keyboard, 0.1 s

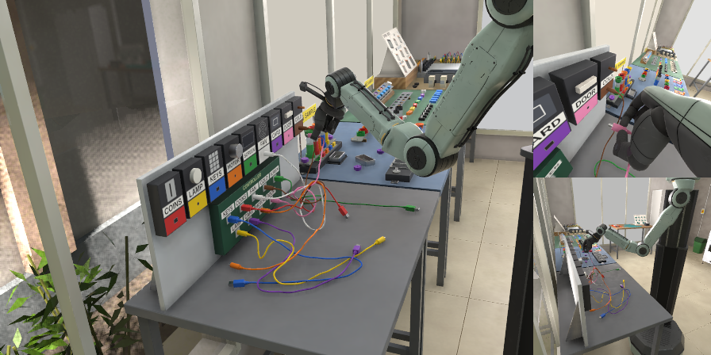R 116 482 1543, -40 91 12, 33 2 94, 0, tips 21 42 129, 25 67 131, 8 55 75, -14 52 67. Base. Camera 1550, -3 36 93, 100 8 0

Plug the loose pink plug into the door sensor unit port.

> a10 f3 w10 e3
